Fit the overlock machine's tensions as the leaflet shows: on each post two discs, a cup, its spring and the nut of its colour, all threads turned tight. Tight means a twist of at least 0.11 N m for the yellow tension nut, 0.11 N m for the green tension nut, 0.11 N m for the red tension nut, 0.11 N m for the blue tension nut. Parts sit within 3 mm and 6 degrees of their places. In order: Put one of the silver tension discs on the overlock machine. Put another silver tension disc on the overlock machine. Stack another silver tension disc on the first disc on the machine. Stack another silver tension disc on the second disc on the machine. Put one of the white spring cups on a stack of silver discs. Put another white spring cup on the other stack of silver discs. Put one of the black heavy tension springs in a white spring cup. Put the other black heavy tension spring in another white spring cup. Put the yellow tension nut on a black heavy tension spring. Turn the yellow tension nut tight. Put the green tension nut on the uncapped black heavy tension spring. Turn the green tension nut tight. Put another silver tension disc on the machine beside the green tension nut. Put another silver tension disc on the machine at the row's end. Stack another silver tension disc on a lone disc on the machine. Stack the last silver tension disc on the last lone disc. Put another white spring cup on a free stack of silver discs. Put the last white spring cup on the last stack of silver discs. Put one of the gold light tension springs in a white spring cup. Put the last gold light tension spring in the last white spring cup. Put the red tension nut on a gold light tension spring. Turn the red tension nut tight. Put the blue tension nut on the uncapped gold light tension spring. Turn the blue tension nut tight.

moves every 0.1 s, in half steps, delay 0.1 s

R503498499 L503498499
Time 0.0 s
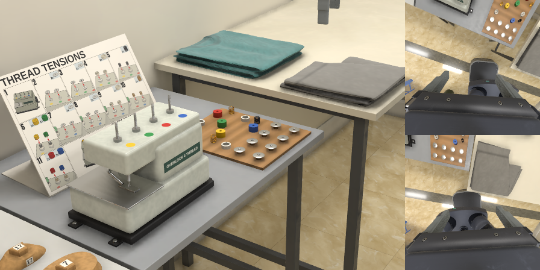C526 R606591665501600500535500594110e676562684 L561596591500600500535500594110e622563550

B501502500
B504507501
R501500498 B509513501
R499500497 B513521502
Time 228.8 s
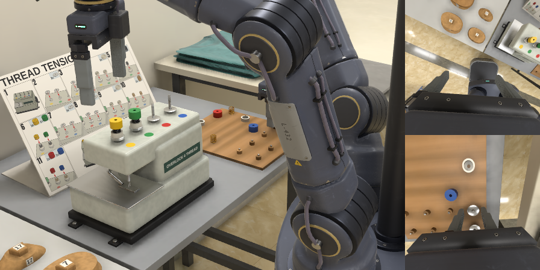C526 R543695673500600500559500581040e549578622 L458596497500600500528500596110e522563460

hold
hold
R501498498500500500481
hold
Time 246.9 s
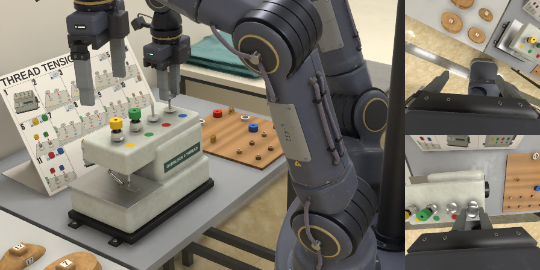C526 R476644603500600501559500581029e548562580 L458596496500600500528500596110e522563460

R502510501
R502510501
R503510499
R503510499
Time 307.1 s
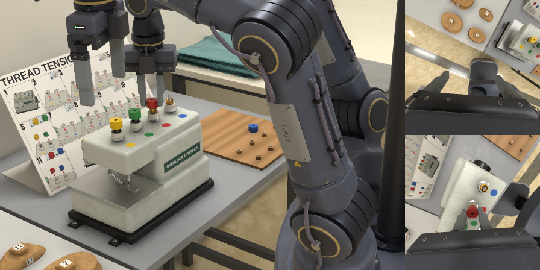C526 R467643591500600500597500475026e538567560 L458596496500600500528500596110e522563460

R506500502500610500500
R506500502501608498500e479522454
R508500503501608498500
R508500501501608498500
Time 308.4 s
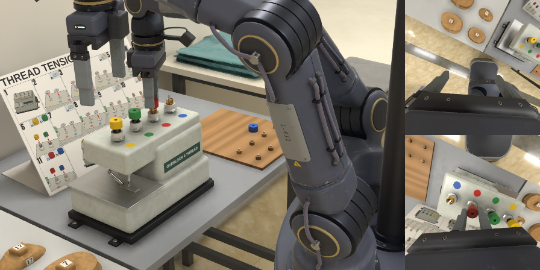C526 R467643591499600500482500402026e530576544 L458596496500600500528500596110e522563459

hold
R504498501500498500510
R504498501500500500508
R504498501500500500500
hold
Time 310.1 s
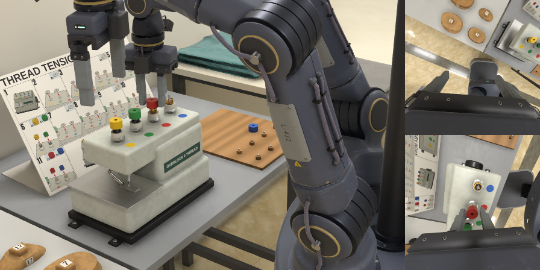C526 R467643591500600500600500499034e538567562 L458596496500600500528500596110e522563460

R502498501500390500500
R503498499500388500500
R503500499500388500500e509494533
R502498501500390500500
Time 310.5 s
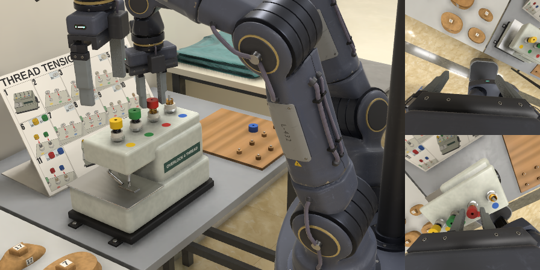C526 R467643591500600500576500565034e541565571 L458596496500600500528500596110e522563460

R502498501500390500500
R502498501500390500500
R502498501500388500500
R502498501500388500500e505500525
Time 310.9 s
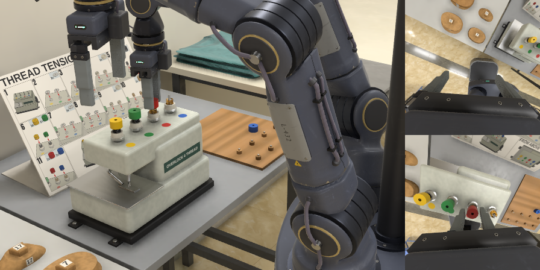C526 R467643591500600500507500600034e542564578 L458596496500600500528500596110e522563460

R502498501499388502500
R503500499500390500500
R503500499500388500500
R502498501500390500500
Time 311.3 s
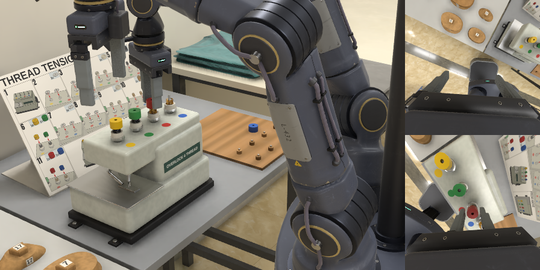C526 R467643591500600500432500573034e543565584 L458596496500600500528500596110e522563460

R502498501502390501500
R502498501502390501500e502502518
R503500499500388500500
R503500499500390500500
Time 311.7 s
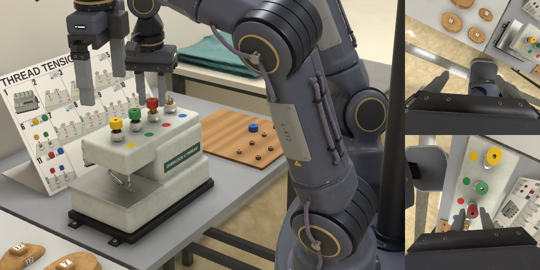C526 R467643591500600500400500492034e543565588 L458596496500600500528500596110e522563460

R502498501500388500500
R502498501500388500500
R502498501500390500500
R503500499500426500500
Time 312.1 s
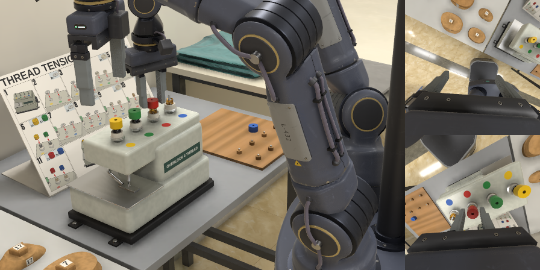C526 R467643591500600500429500430034e544566593 L458596497500600500528500596110e522563459

R503498499500468500500
hold
R502498501499500502484
hold
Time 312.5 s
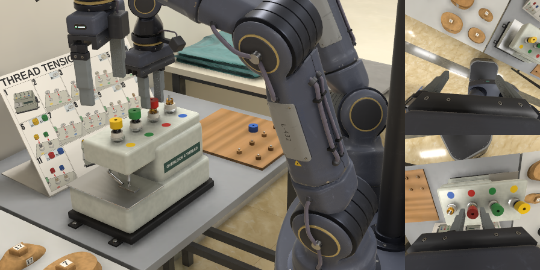C526 R467643591500600500440500420034e544566594 L458596496500600500528500596110e522563459

hold
hold
hold
hold
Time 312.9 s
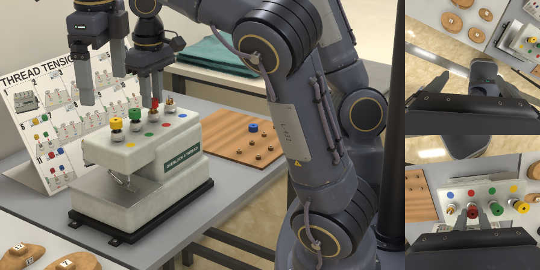C526 R467643591500600500440500420024e544566594 L458596496500600500528500596110e522563459

R502500501500504500500
R502500501500538500500e497498486
R502500501500580500490
R502500501500606500500
R502500501500612500500
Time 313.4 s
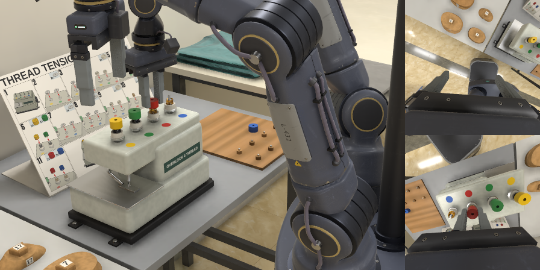C526 R467643591500600500414500448024e544566591 L458596496500600500528500596110e522563460

R502500501498616499500
R504500501498614499500
R504500501500612500500e497496473
R504500501500616500500
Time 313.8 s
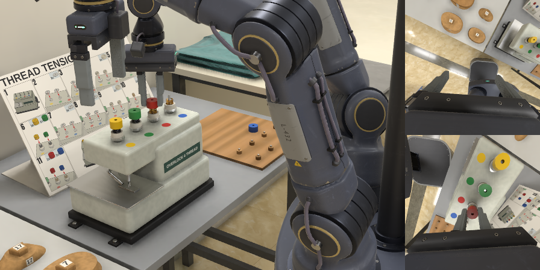C526 R467643591500600500407500537024e543565587 L458596496500600500528500596110e522563460

R504500501500616500500
R504500501500612500500
R504500501500616500500e495498468
R504500501500616500500
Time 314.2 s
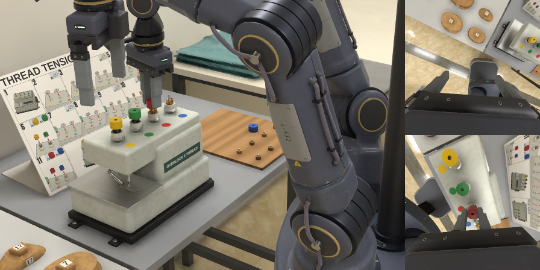C526 R467643591500600500456500590024e543564581 L458596496500600500528500596110e522563459

R504500500500614500500
R504500500500614500500
R504500500500616500500e492502463
R504500500500616500500
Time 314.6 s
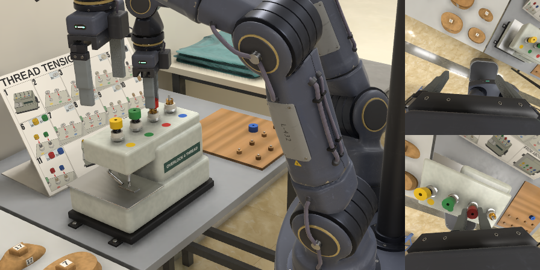C526 R467643591500600500536500593024e541564574 L458596496500600500528500596110e522563459

R504500500500616500500
R504500500500612500500
R504500500499614502500e488510457
R504500500500616500500
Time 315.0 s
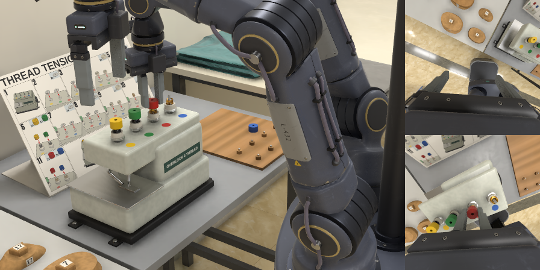C526 R467643591500600500593500536024e540566566 L458596496500600500528500596110e522563460

R504500500500612500500
R504500500500614500500
R503500499500612500500
R503500499500614500500e479520452
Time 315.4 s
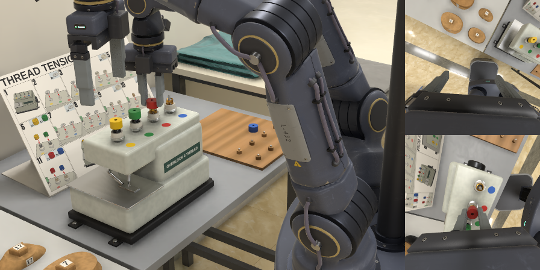C526 R467643591500600500585500447024e537568558 L458596496500600500528500596110e522563460

R503500499500614500500
R503500499500614500500
R502500501500616500500
R502500501500610500500
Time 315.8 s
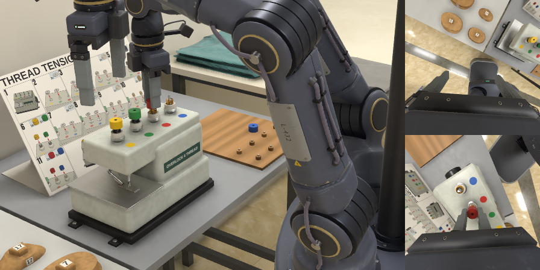C526 R467643591501600500529500404024e532573549 L458596496500600500528500596110e522563460

R502500501500578500500e482524468
R502500501500534500500
hold
hold
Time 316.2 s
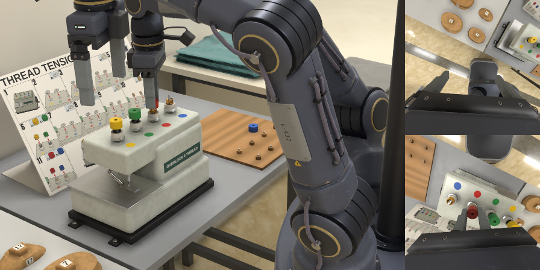C526 R467643591501600500483500401024e530576545 L458596496500600500528500596110e522563459

hold
hold
R502500501500498500510
R502500501500498500509
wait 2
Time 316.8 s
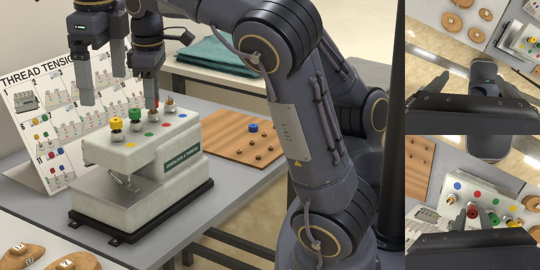C526 R467643591501600500484500401034e530576545 L458596496500600500528500596110e522563460

R504498501500496500500
R504498501499480502500
R503498499499456502500
R502500501500424500500
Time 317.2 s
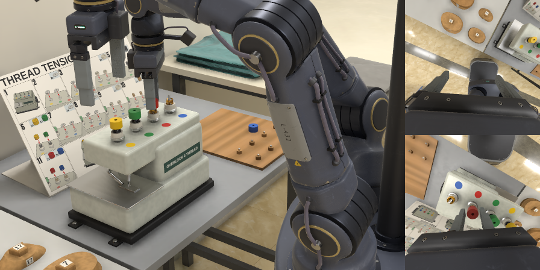C526 R467643591500600500507500400033e531575546 L458596496500600500528500596110e522563459

R502500501502400501500
R502498501500392500500
R502498501500390500500
R502498501500388500500e517482540
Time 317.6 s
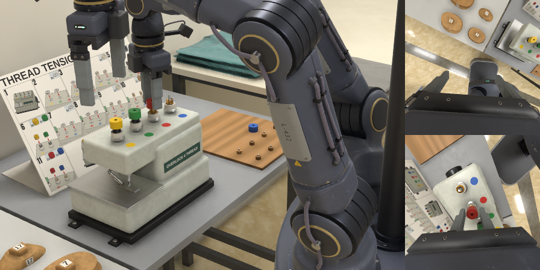C526 R467643591500600500575500434033e535570555 L458596496500600500528500596110e522563459

R502498501500388500500
R502498501500388500500
R502498501499388502500
R504498500500390500500
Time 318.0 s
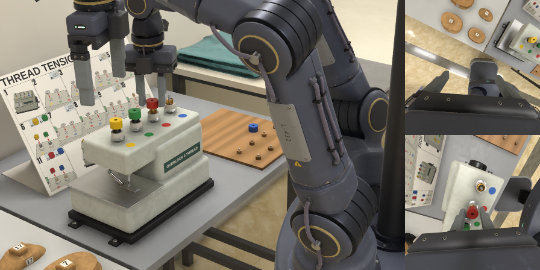C526 R467643591500600500600500499033e539566564 L458596496500600500528500596110e522563460

R504498501500390500500e509492533
R502498501500390500500
R500500500500388500500
R502500501500388500500
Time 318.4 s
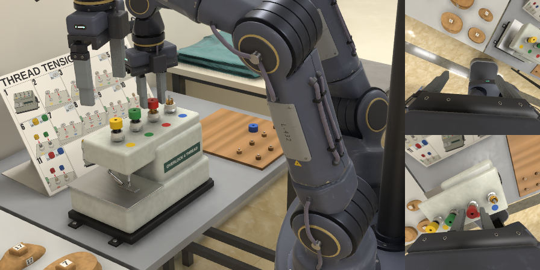C526 R467643591500600500563500578033e541565572 L458596496500600500528500596110e522563459

R502498501500390500500
R503498499500388500500
R503498499500388500500
R502498501500390500500e504502525
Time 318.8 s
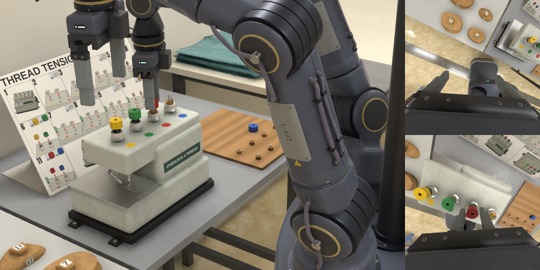C526 R467643591500600500487500599033e542564579 L458596496500600500528500596110e522563459

R502498501500388500500
R503500499500388500500
R502498501499386502500
R502498501499388502500
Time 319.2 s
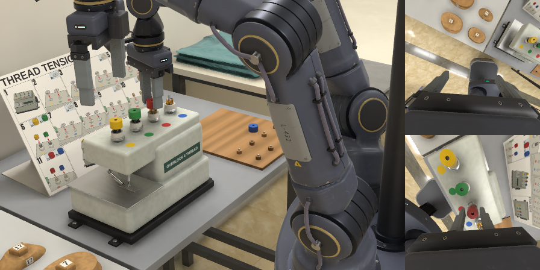C526 R467643591500600499419500558033e543565585 L458596496500600500528500596110e522563460

R502500501502390501500
R503500499502390501500e499502515
R503498499500388500500
R502498501500390500500
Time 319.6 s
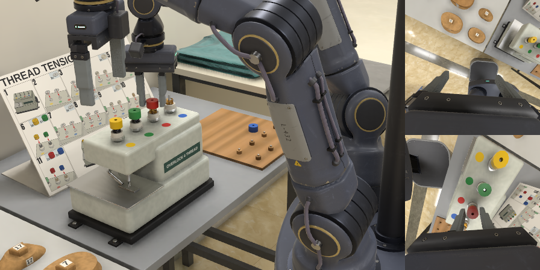C526 R467643591500600500402500482033e544565589 L458596496500600500528500596110e522563460

R502498501500388500500
R502498501500388500500
R503498499500404500500
R503500499499446502500
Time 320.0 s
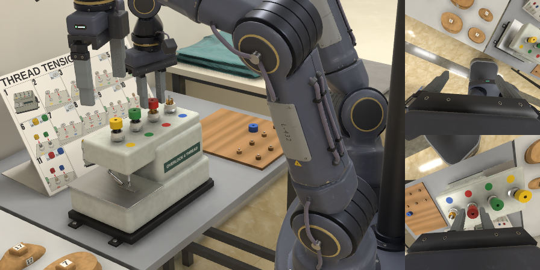C526 R467643591501600500434500425033e544566594 L458596497500600500528500596110e522563459

hold
hold
R502498501500500500485
hold
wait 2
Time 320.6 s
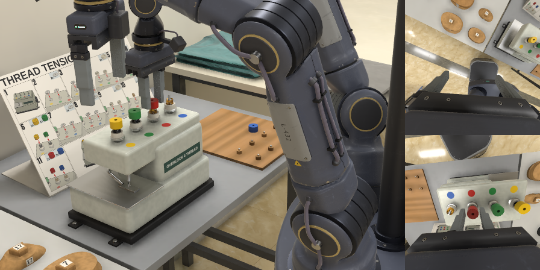C526 R467643591500600499440500420027e544566594 L458596496500600500528500596110e522563460

hold
hold
R502498501502518501500
R502500501500560500500
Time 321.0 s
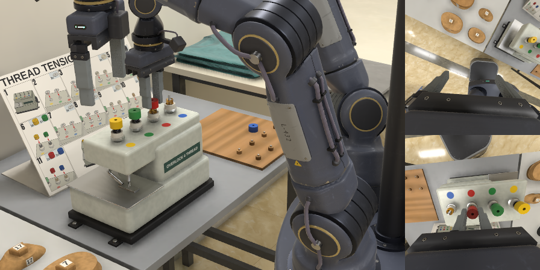C526 R467643591500600500433500426026e544566594 L458596496500600500528500596110e522563459

R502500501500596500490e496496475
R502500501500614500500
R502500501500616500500
R502500501500614500500
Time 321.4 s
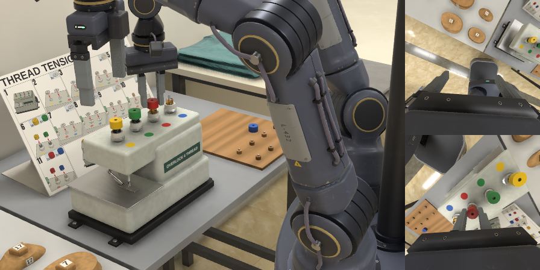C526 R467643591500600500401500488026e544565589 L458596496500600500528500596110e522563460

R504500501500612500500
R504500501498614499500
R504500501498616499500
R504500501500616500500e495498468
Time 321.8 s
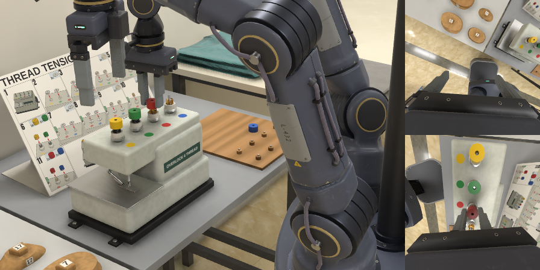C526 R467643591500600500424500565026e543565585 L458596496500600500528500596110e522563460

R504500501500612500500
R504500501500616500500
R504500501500612500500
R504500500498614499500
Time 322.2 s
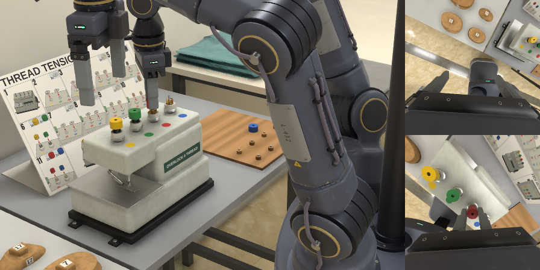C526 R467643591500600500505500600026e543564579 L458596496500600500528500596110e522563460

R504500500498616499500e490502462
R504500500498614499500
R504500500498616499500
R504500500498612499500
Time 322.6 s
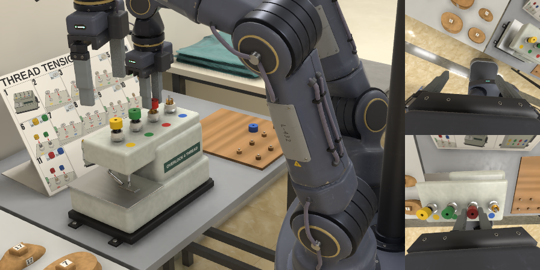C526 R467643591500600500577500564026e541565572 L458596496500600500528500596110e522563460

R504500500500616500500
R504500500500616500500e485510454
R504500500498614499500
R504500500498614499500
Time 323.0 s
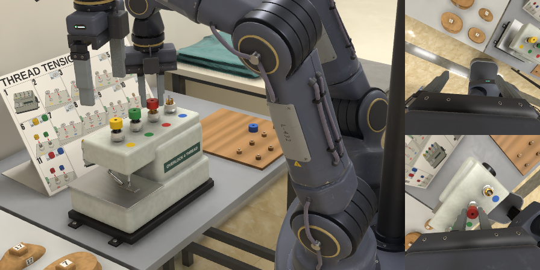C526 R467643591500600500600500496026e539567563 L458596496500600500528500596110e522563460

R504500500500614500500
R503500499500612500500
R503500499500616500500e478522451
R503500499500616500500
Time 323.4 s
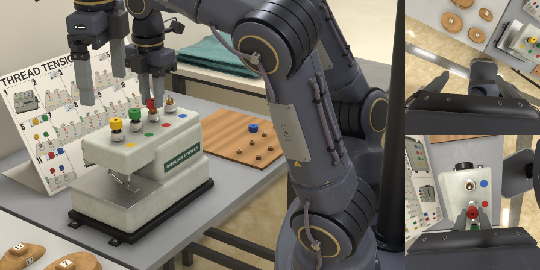C526 R467643591500600500564500423026e535570554 L458596496500600500528500596110e522563460

R503500499500612500500
R502500501500614500500
R502500501500596500500
R502500501500556500500
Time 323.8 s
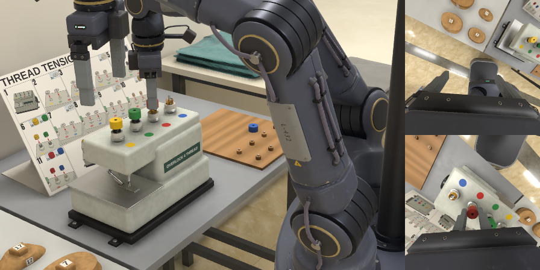C526 R467643591500600500491500400026e531575546 L458596496500600500528500596110e522563460

hold
R502500501500502500500
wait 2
R502500501500500500510
R502500501500500500508
hold
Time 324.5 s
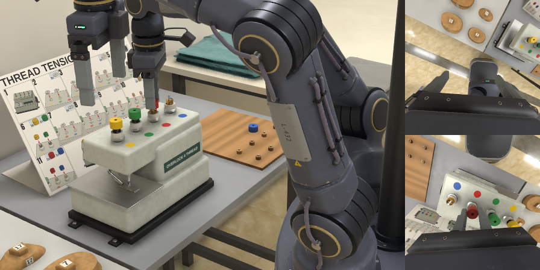C526 R467643591500600500483500401026e531575546 L458596496500600500528500596110e522563460

hold
hold
hold
R504498501500494500500
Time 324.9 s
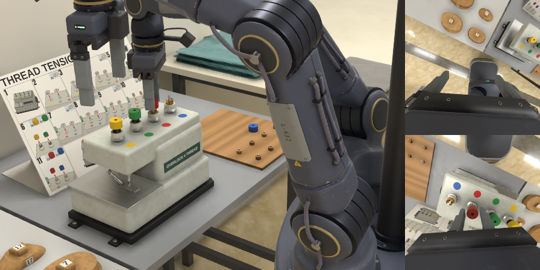C526 R467643591500600500484500401034e531575546 L458596496500600500528500596110e522563460

R504498501500480500500e499500502
R502498501500456500500
R503500499500424500500
R502498501500398500500
